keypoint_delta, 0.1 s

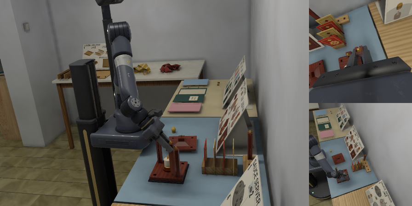R 6 590 1113, 62 76 -20, -28 -2 -96, 19. Base. Camera 777, -3 34 94, 100 10 0

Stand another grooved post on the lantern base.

R456508528494499484505500520 B500500500
